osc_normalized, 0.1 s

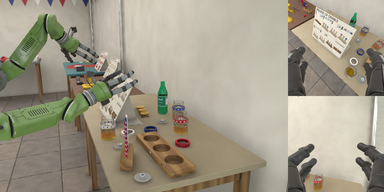R 572 -41 369, 92 12 37, 9 -99 10, 92, tips 18 -54 147, 18 54 147, -18 54 147, -18 -54 147. L 482 308 416, 63 44 -64, 58 -82 0, 126, tips 18 74 147, 18 -74 147, -18 -74 147, -18 74 147. Base. Camera 234 -945 543, 40 88 -25, 91 -42 -1

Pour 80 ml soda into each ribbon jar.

[0.000, 0.000, 0.000, 0.000, 0.000, 0.000, -0.47, 0.000, 0.000, 0.000, 0.000, 0.000, 0.000, 0.000, 0.000, 0.000, 0.000, 0.000, 0.000, -0.003, 0.000, 0.001, 0.000, 0.000, 0.000, -1.00, 0.000, 0.000, 0.000, 0.000, 0.000, 0.000, 0.000, 0.000, 0.000, 0.000, 0.000, 0.000, 0.007, 0.000, 0.002]
